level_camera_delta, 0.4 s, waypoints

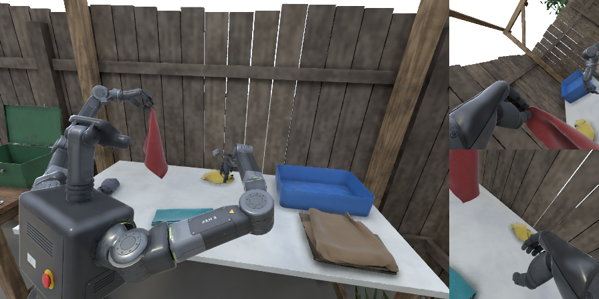R 13 472 896, -20 97 11, -16 -14 98, 52, tips 15 14 125, 21 81 125, 4 80 125, -12 81 121, -28 82 110. L -375 178 1063, 67 68 29, -71 71 -3, 0, tips 16 -39 124, 19 -56 127, 3 -53 127, -13 -48 122, -28 -49 109. Base. Camera 641, 1 35 94, 100 -4 0

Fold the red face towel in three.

R500500500t500500500i500500501m500500500r500501500l500500500 L500500499500500500499t503471487i501522491m501510494r500500500l500500500 B500500500
